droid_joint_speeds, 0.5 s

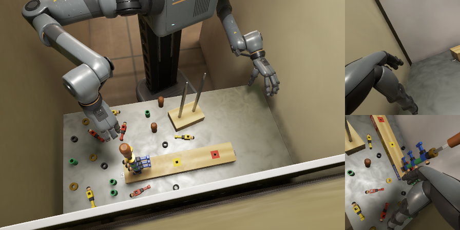R joints -46 70 46 136 79 -85 8, 324 -459 249, -37 -14 -92, 91 15 -39, 96, tips 17 -13 122, 29 106 123, 6 107 125, -18 107 121. L joints -33 24 -18 132 -11 -27 36, 454 214 125, 49 -20 -85, -87 -3 -50, 96, tips 17 13 122, 29 -106 123, 6 -107 125, -18 -107 121. Torso joints 615. Camera 679 -422 949, -33 24 -91, 50 87 4

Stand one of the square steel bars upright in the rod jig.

[0.00, 0.00, 0.00, 0.00, 0.00, 0.00, 0.00, 0.00, 0.000, 0.000, 0.000, 0.000, 0.000, 0.000, 0.000, 0.000, 0.000, 0.000, 0.000, 0.000, -0.06, 0.04, 0.01, 0.09, 0.36, -0.30, 0.21, 0.00, 0.000, 0.000, 0.000, 0.000, 0.000, 0.000, 0.000, 0.000, 0.000, 0.000, 0.000, 0.000, 0.000]
